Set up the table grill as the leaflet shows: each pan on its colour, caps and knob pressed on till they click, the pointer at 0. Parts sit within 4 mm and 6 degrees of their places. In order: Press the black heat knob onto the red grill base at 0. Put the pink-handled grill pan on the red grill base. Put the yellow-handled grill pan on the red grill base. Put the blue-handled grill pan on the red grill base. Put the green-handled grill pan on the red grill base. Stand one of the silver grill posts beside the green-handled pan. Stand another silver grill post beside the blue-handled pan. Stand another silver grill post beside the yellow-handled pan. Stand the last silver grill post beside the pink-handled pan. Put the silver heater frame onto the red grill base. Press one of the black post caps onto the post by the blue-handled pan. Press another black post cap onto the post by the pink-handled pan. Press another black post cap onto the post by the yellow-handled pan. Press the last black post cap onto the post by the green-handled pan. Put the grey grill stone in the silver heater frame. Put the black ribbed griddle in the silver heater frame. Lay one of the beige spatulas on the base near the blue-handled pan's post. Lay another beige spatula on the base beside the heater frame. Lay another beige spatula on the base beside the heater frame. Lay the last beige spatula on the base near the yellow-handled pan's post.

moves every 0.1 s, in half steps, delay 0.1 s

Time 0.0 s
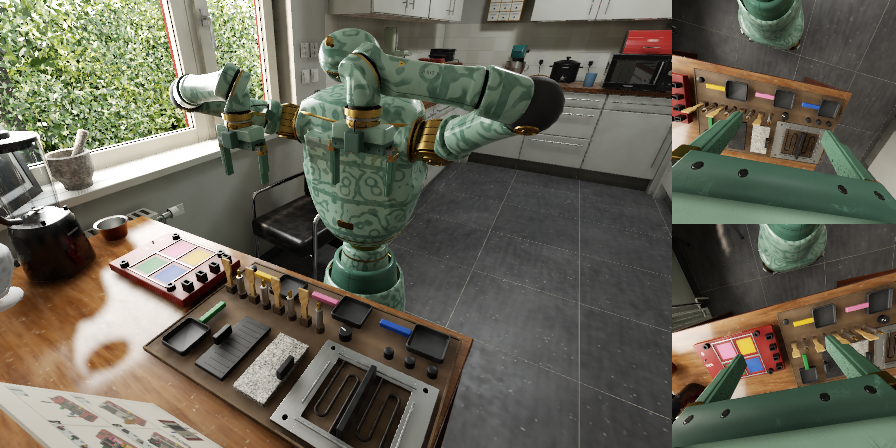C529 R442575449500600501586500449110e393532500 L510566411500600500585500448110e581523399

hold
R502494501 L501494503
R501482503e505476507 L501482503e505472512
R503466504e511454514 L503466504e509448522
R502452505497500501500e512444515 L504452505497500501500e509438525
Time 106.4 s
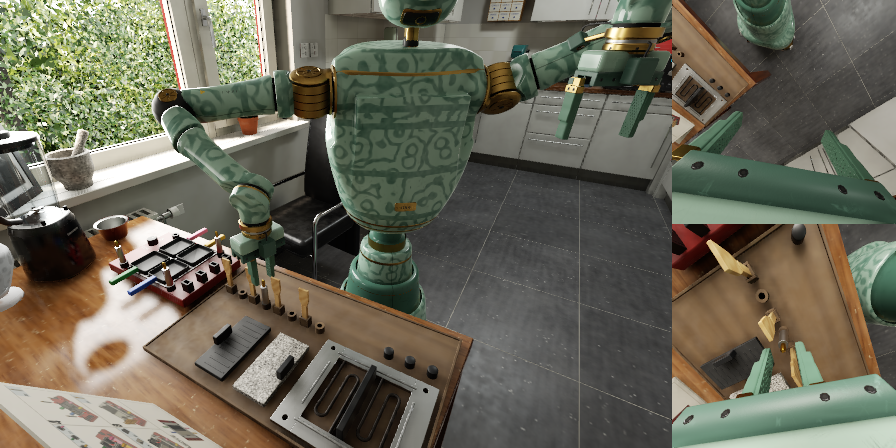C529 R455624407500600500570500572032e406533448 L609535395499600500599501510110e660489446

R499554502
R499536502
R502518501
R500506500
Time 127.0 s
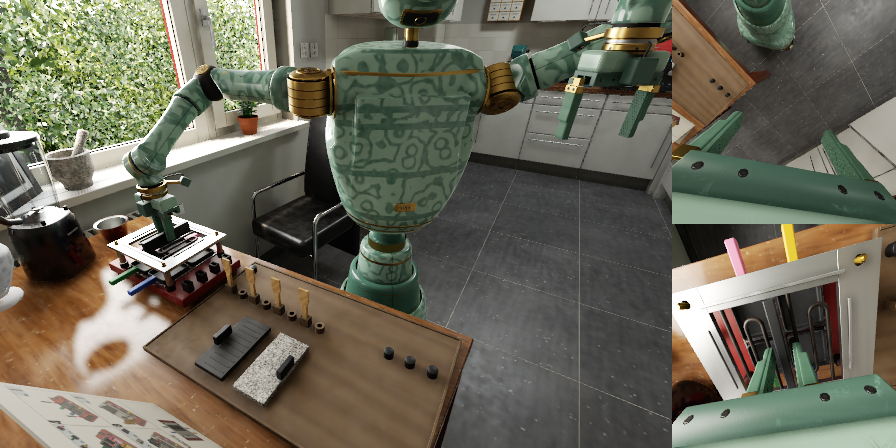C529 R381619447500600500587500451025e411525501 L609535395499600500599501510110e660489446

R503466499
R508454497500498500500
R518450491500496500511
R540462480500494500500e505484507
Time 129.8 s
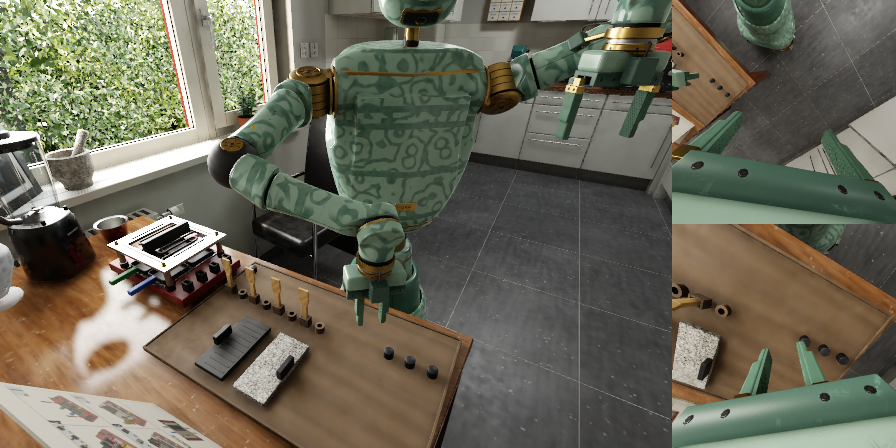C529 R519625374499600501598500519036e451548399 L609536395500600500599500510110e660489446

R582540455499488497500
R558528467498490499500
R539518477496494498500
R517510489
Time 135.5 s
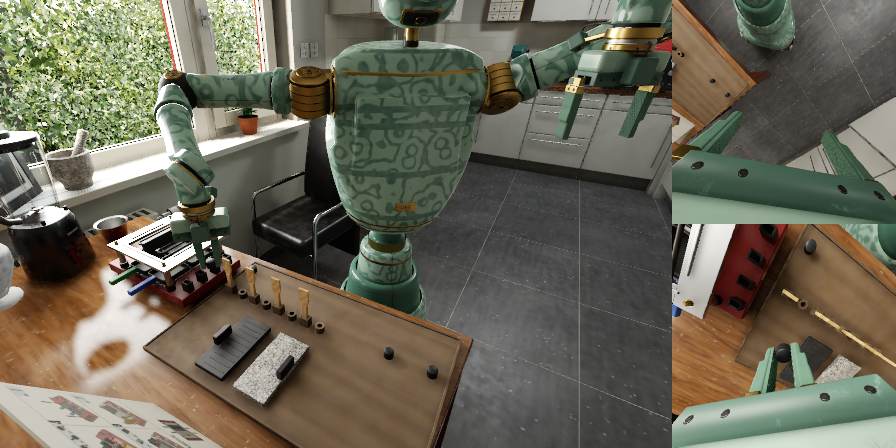C529 R425610405501600500596499527020e403526466 L609536395499600500599501510110e660489446

R379498546e505488556
R388500541e505494543
R403502535e504500531
R431506525e502500517
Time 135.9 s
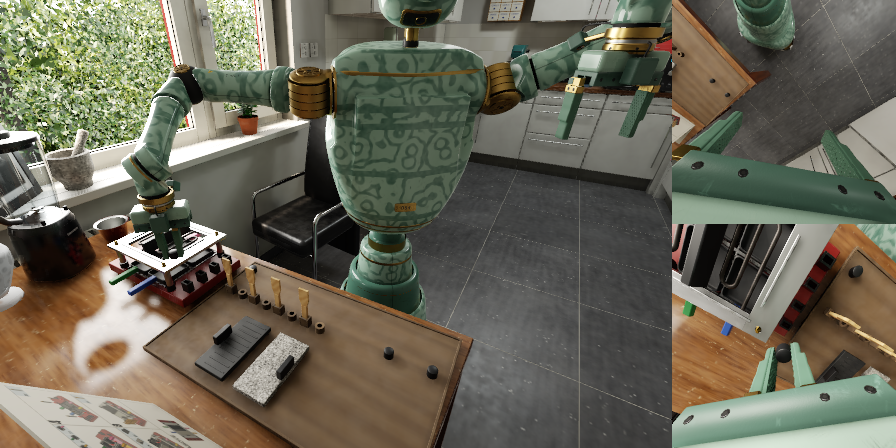C529 R400610414501600500596499527020e404523478 L609535395499600500599501510110e660489446

R458510516
R480508508
hold
hold
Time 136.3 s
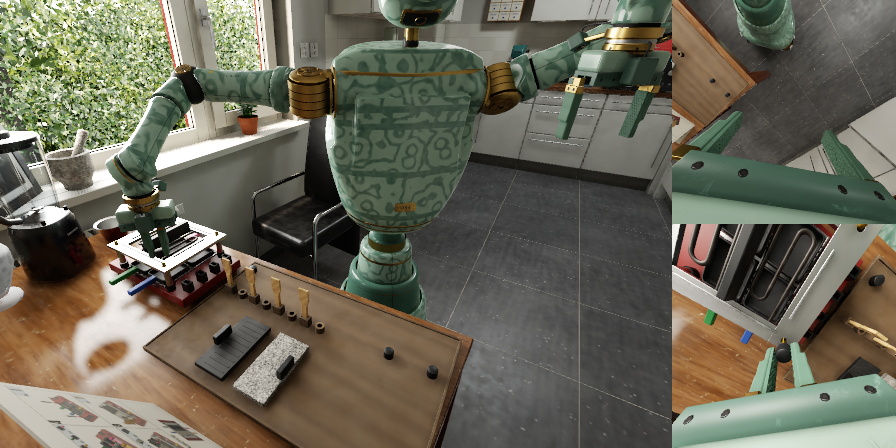C529 R392612417500600500596500527020e404524480 L609536395499600500599501510110e660489446

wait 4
R500502500
R500506500
R501510503
R501510503
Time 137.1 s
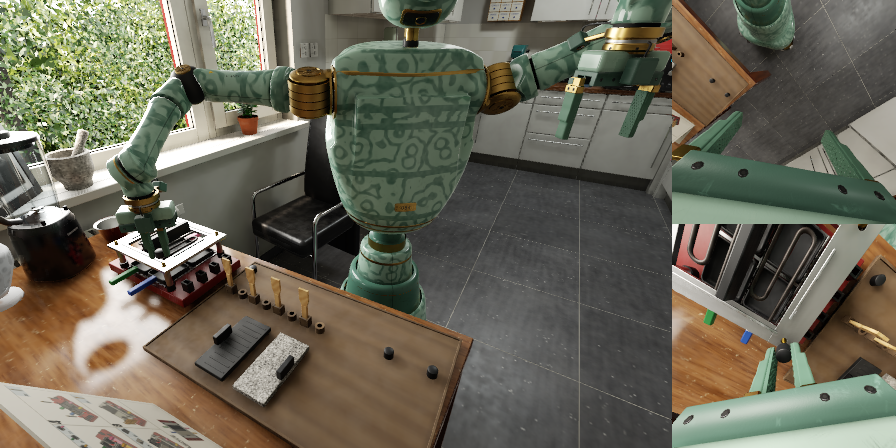C529 R392612416500600500596500527020e404524480 L609535395499600500599501510110e660489446

R500510500
R500512500
R502512501
R502510501
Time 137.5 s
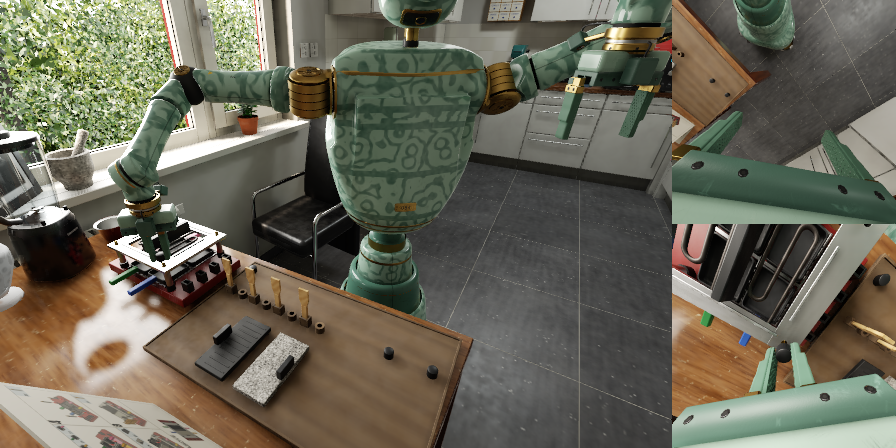C529 R392615417500600500596500527020e404524479 L609535395499600500599501510110e660489446

R500510500
R500512500
R500512500
R499510502
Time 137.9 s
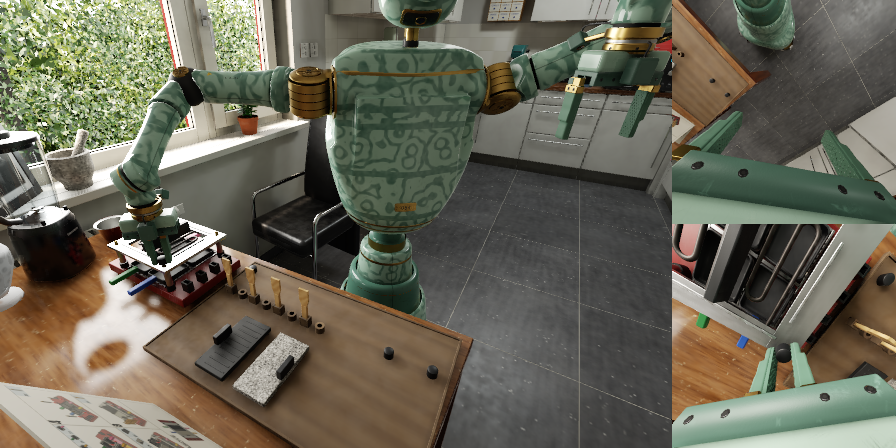C529 R393617416500600500596500527020e404524477 L609535395499600500599501510110e660489446

R499510502
R500510500
R500512500
R500516500
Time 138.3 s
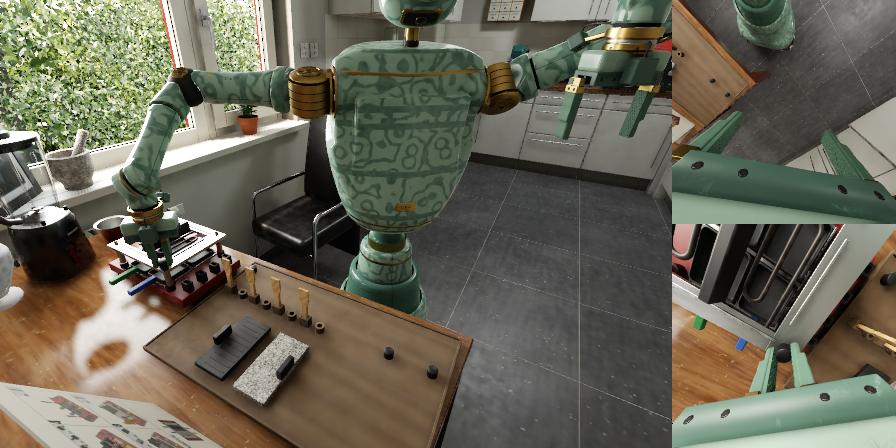C529 R392619417500600500596500527020e404525476 L609535395499600500599501510110e660489446

R498502499
hold
R500500500
hold
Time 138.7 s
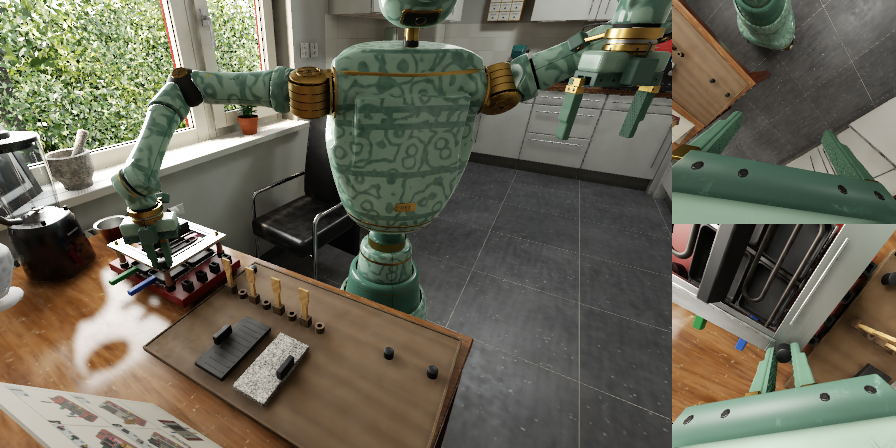C529 R392619416501600500596500527020e404525476 L608536395499600500599501510110e660489446

hold
hold
R502500501501500498514
hold
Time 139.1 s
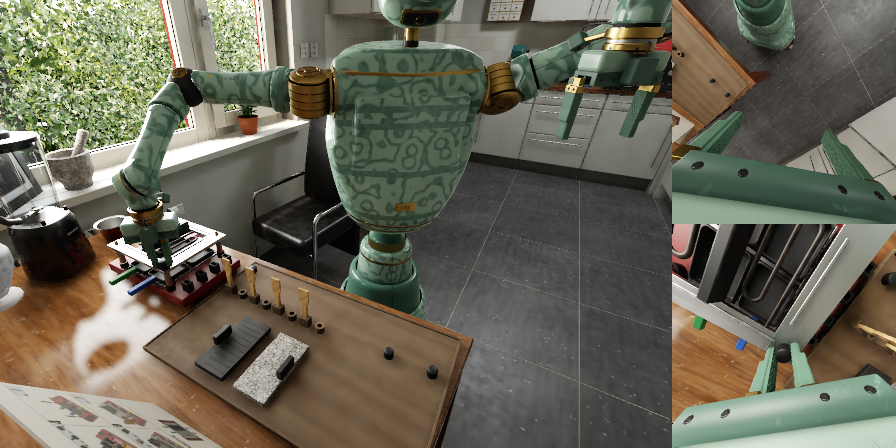C529 R392619416500600500596500527020e404525476 L609535395499600500599501510110e660489446

hold
hold
R502484501
R504468500
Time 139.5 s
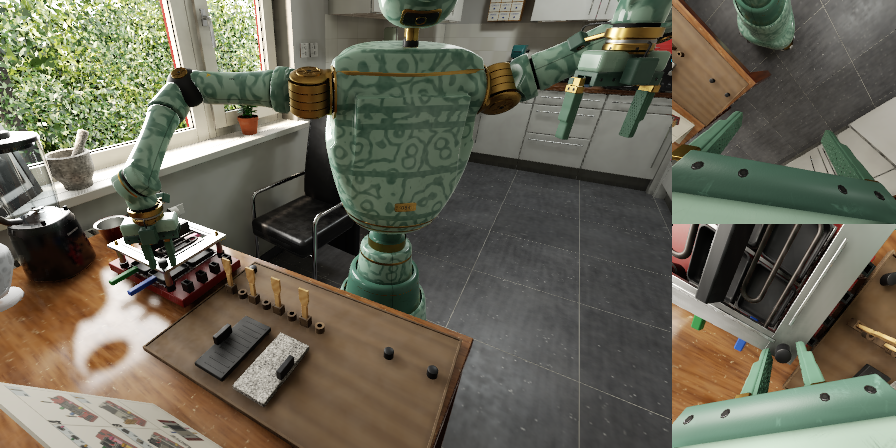C529 R393619417501600500596499527034e404525476 L609535395499600500599501510110e660489446

R513460496
R527462491500500500503
R549476483
R574490475
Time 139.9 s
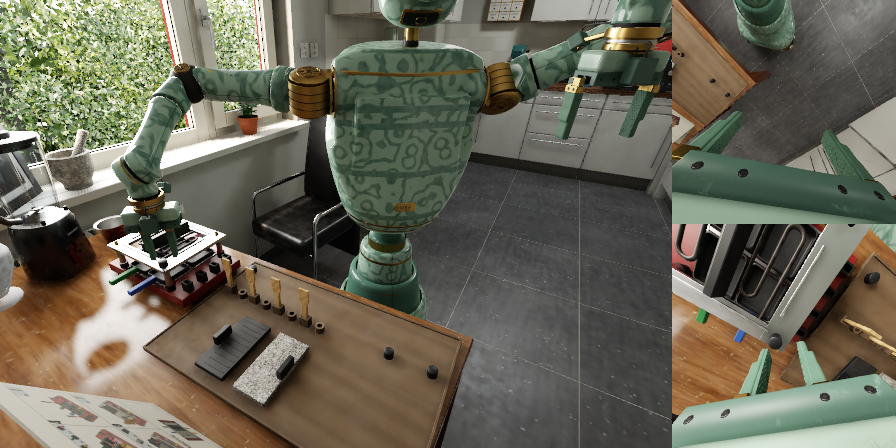C529 R397611415500600500596500527037e404523479 L609535395499600500599501510110e660489446

R595498468
R610502462e495512457
R616504459e495522448
R616504459
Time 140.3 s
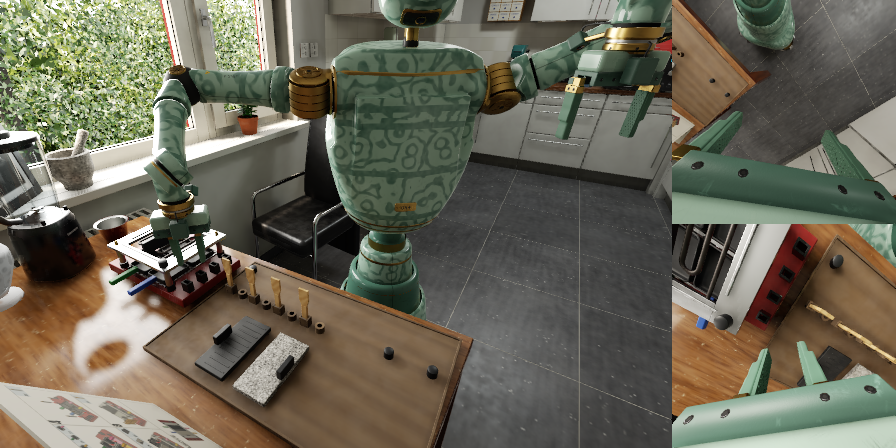C529 R418611408500600500596500527037e404523473 L609535395500600500599501510110e660489446

R618504460
R618504460
R618504460
R618504460
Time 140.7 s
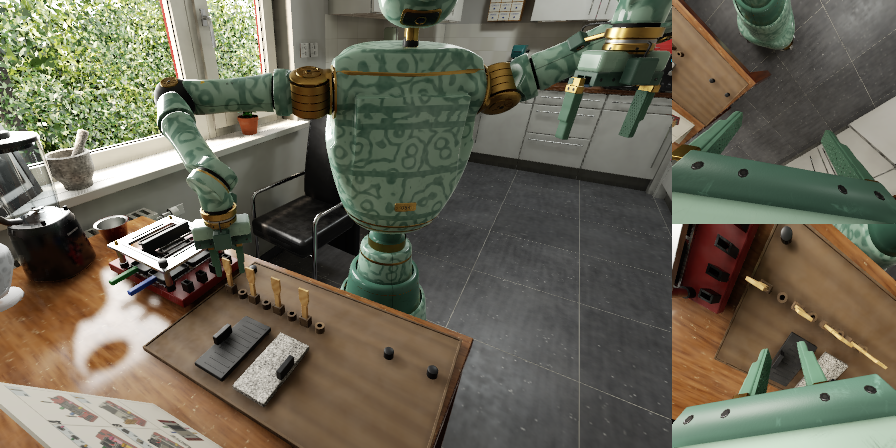C529 R442612399500600500596500527037e404529457 L609535395500600500599500510110e660489446

R618504460
R618504460
R618504460e553524394
R618506460
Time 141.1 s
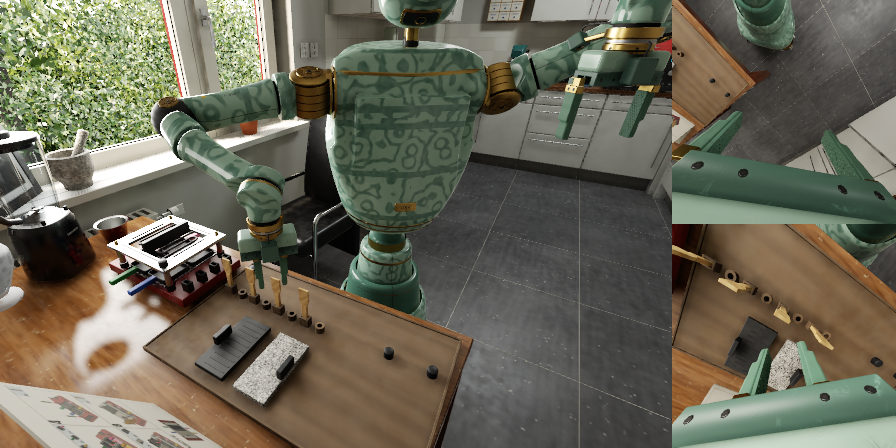C529 R468613391500600500596499527037e411536435 L609535395500600500599500510110e660489446

R615516461
R611530463
R607540463
R607546463498498499500
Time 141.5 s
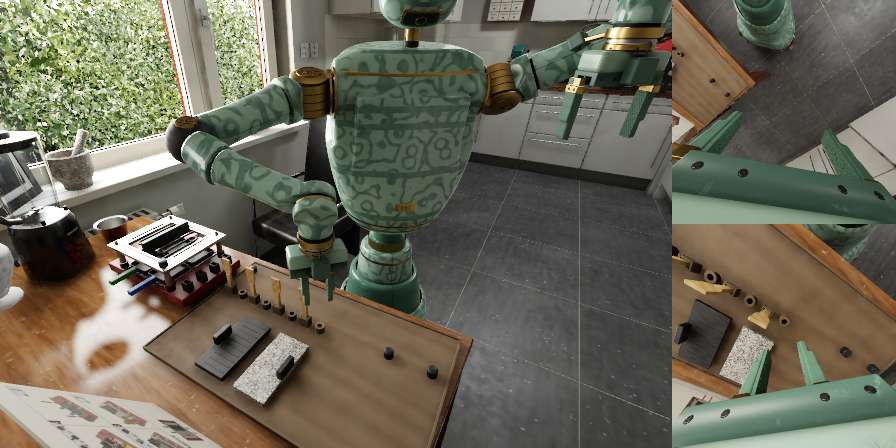C529 R492618382500600501596500527037e427542414 L609535395500600500599500510110e660489446

R607548463
R604546464
R595542468
R582538473
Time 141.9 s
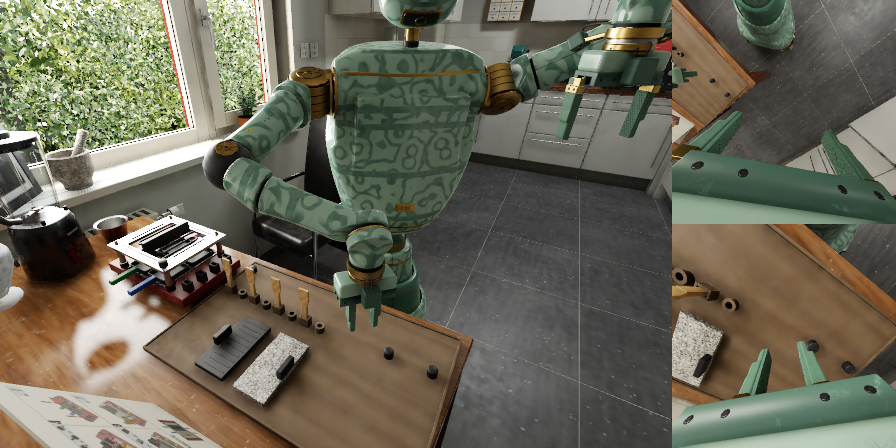C529 R514628375500600501596500528037e448550401 L609536395500600500599500510110e660489446

R558526478
R536516487
R517508493
R504504497
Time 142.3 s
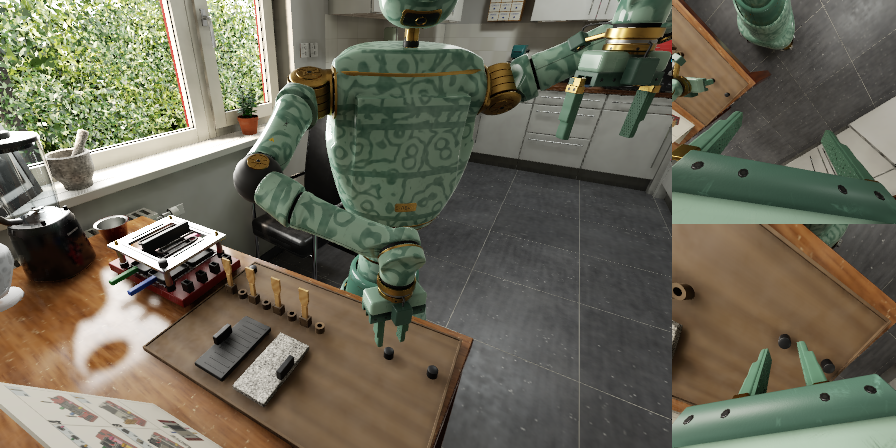C529 R526633371500600501596500528037e462555397 L609536395499600500599501510110e660489446

hold
hold
hold
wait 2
R499508502
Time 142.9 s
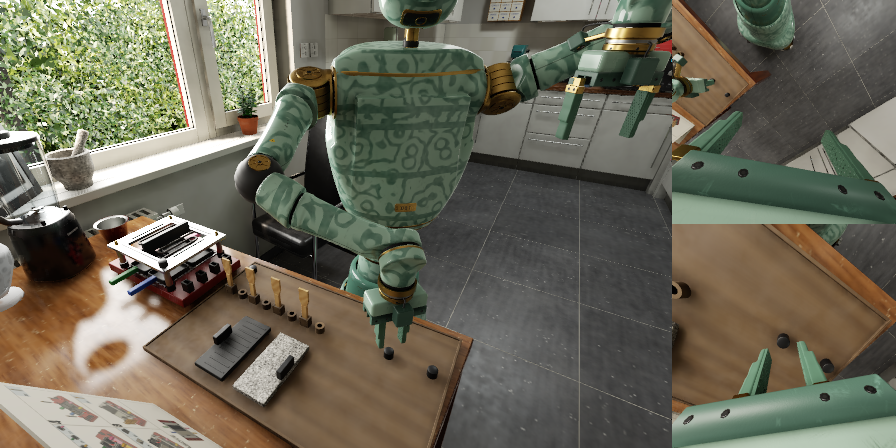C529 R526634371501600500596499528037e462555397 L609536395499600500599501510110e660489446

R499518502
R499532502
R500540500
R500536500
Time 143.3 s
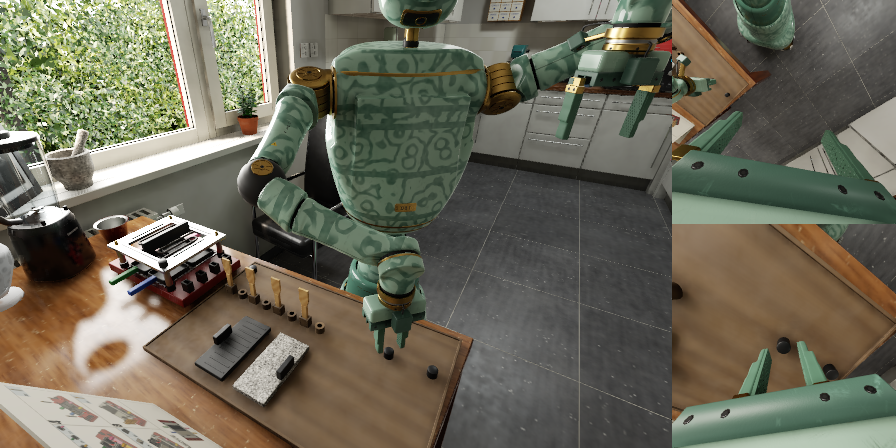C529 R526639371500600500596500528037e463557398 L609536395499600500599501510110e660489446

R499526502
R499512502500500500500
hold
hold
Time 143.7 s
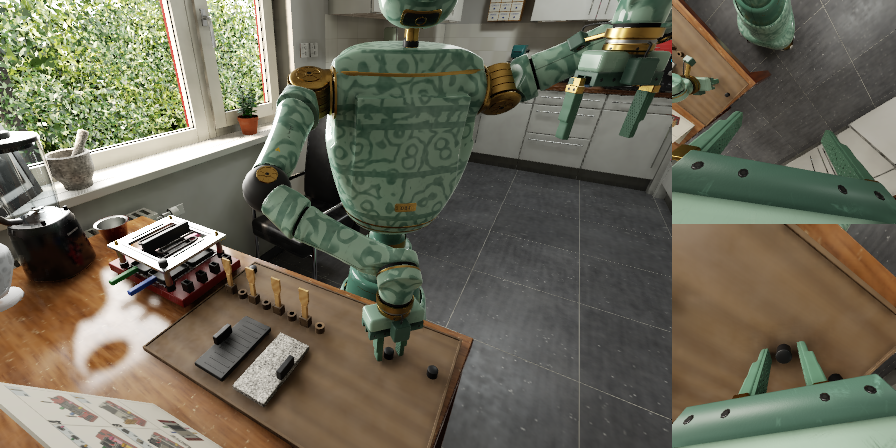C529 R526643371500600500596499528037e465561399 L609535395499600500599501510110e660489446

R500498500500500500463
hold
hold
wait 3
R498484504
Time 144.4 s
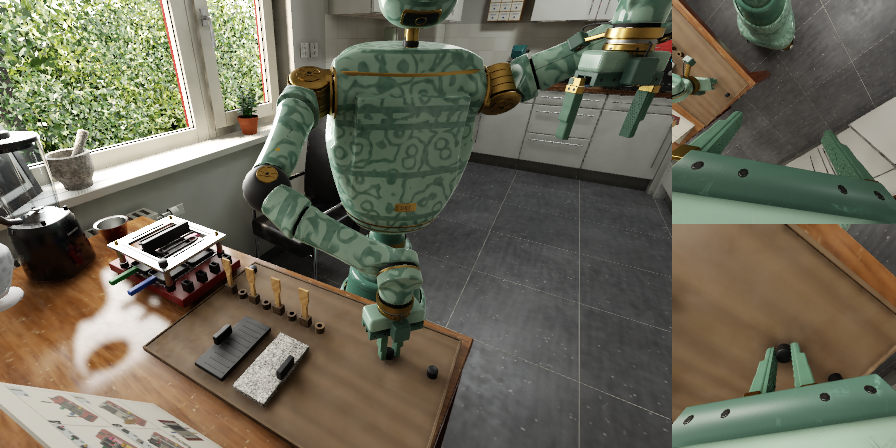C529 R526643371500600500596500528020e465561399 L609536395499600500599501510110e660489446

R493468505
R474454511
R453446521
R431438534
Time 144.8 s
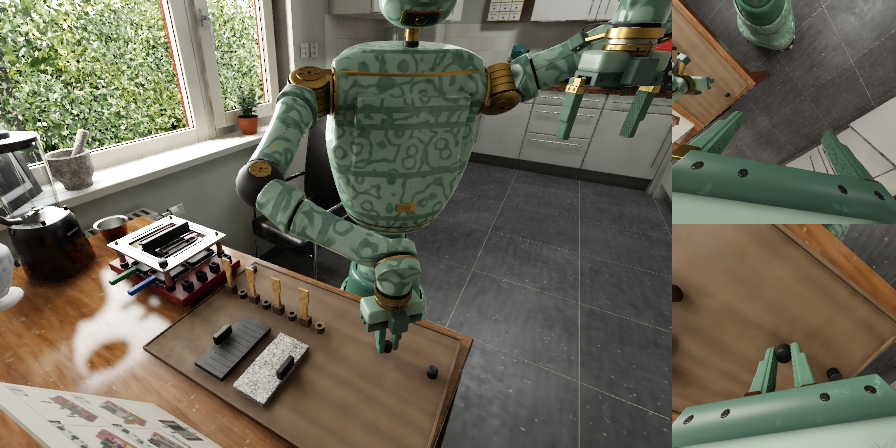C529 R524637372500600500596500528020e461557398 L609536395499600500599501510110e660489446

R413432543
R404430547
R403432549
R404434551
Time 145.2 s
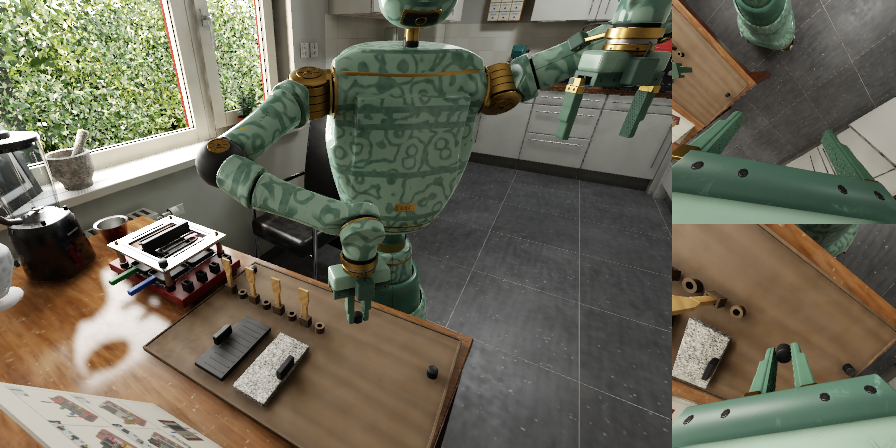C529 R507623380501600500596499528020e441548404 L609536395499600500599501510110e660489446

R403440553
R399458556
R394478560
R390490565
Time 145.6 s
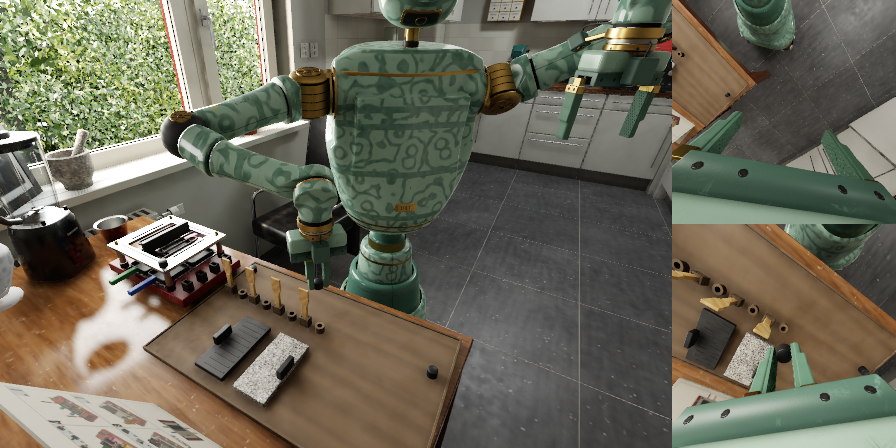C529 R486611391501600500596499528020e421539419 L609536395499600500599501510110e660489446

R389496566
R388496568
R387496570
R391496572
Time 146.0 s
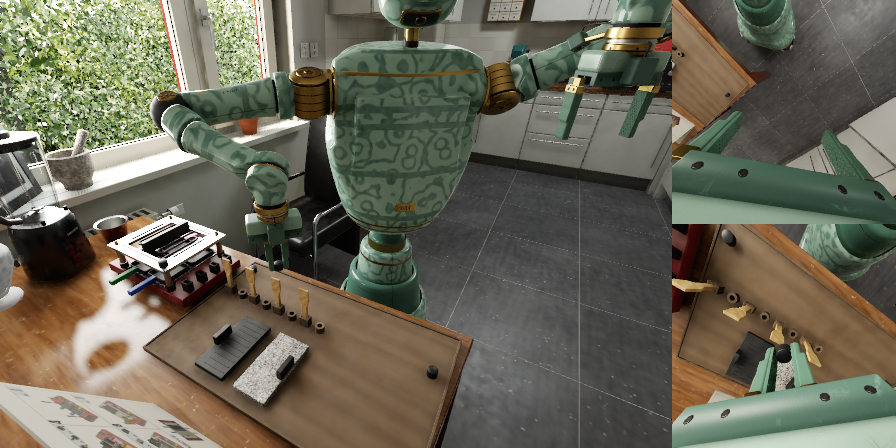C529 R463610404501600500596499528020e407533445 L609536395499600500599501510110e660489446

R392496574
R394496574e502464636
R393496575
R395496576
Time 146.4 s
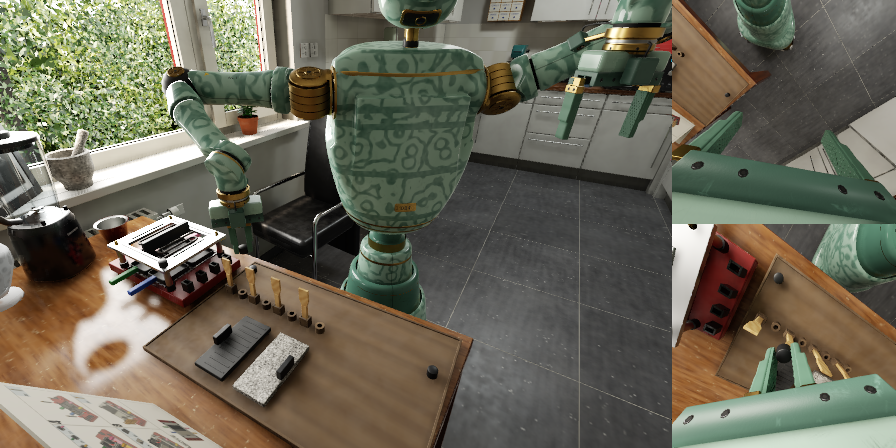C529 R440609419501600500596499528020e404523474 L609536395499600500599501510110e660489446

R397496577
R399496578e535478593
R400496581e538488587
R399496583e538492574
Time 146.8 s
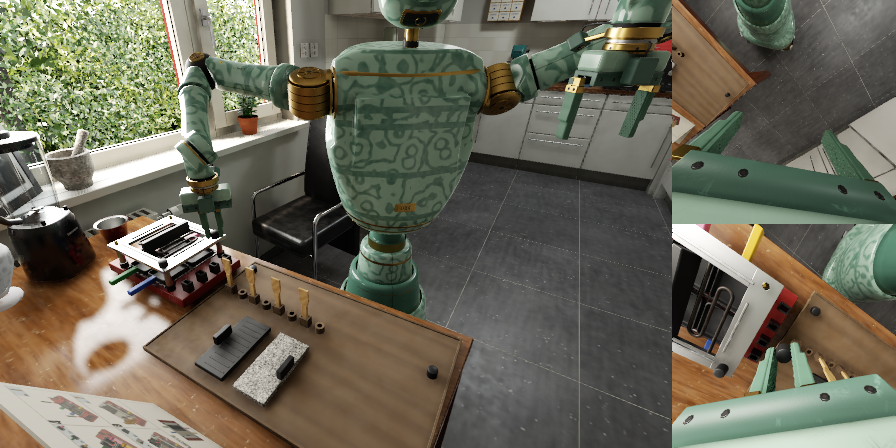C529 R418608435501600500596499528020e410517498 L609535395499600500599501510110e660489446

R401496582502500501500e535496559
R403496583e532502551
R405496584e526508541
R405500588e520514531
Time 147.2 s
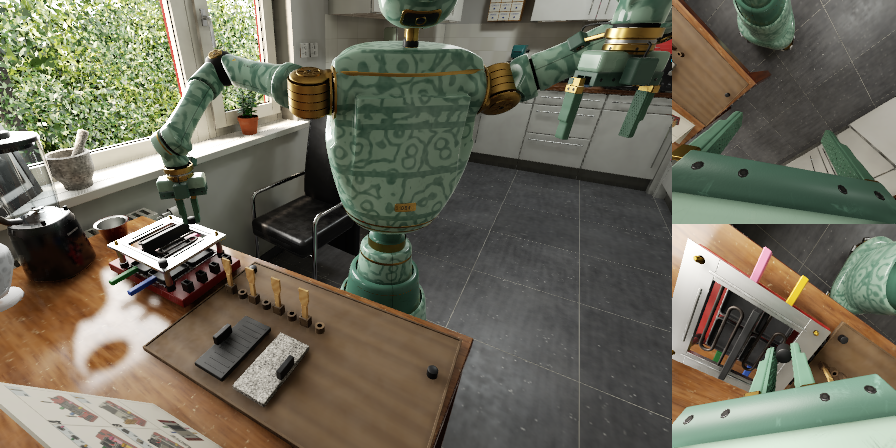C529 R397607453501600500596499527020e418516512 L609536395499600500599501510110e660489446

R408504587e515520523
R417508578e510526516
R428512569
R450516548
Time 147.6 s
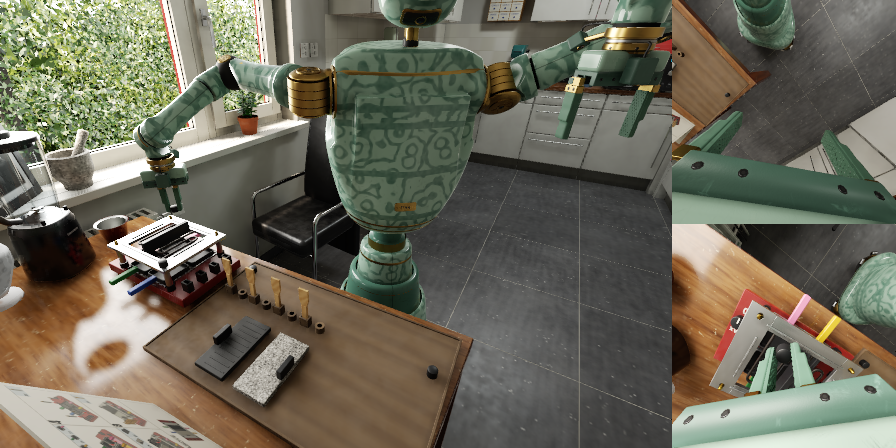C529 R377608471501600500596499527020e421521517 L609535395499600500599501510110e660489446

R469516529
R485510512
R496502503500500500500
R501500498
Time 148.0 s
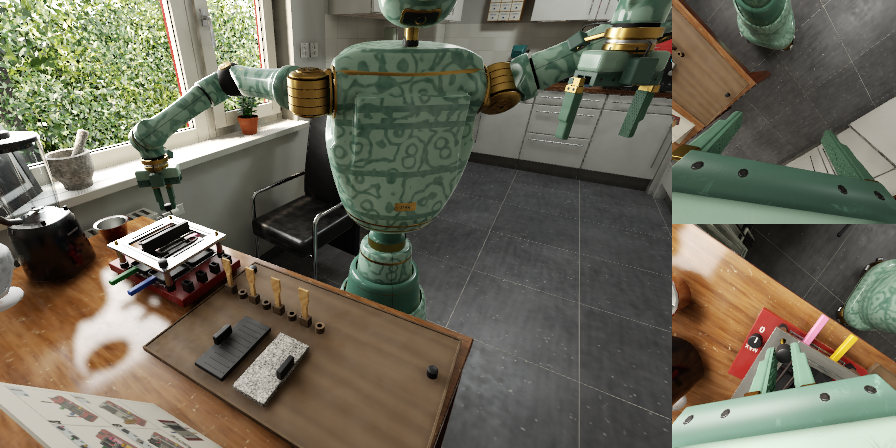C529 R370611478500600500596499527020e421524517 L609535395499600500599501510110e660489446

hold
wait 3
R500502500
R500506500
R498510499
